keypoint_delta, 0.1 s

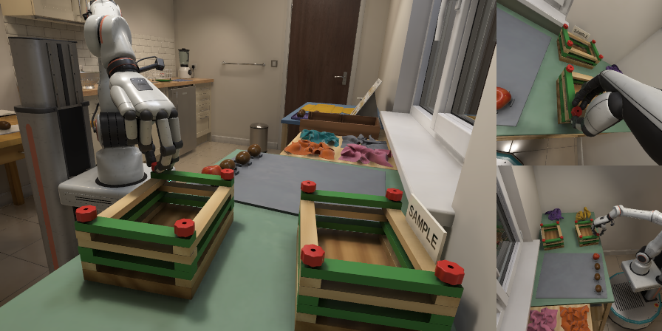R -193 218 649, 0 100 0, 73 0 -68, 25, tips 18 43 176, 35 87 177, 8 91 178, -14 61 80, -31 59 73. Base. Camera 347, 1 32 95, 100 -4 0

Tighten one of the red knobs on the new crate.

R500500500492500508508500493t502495501i500509501m501504500r501498507l501497506 B500500500
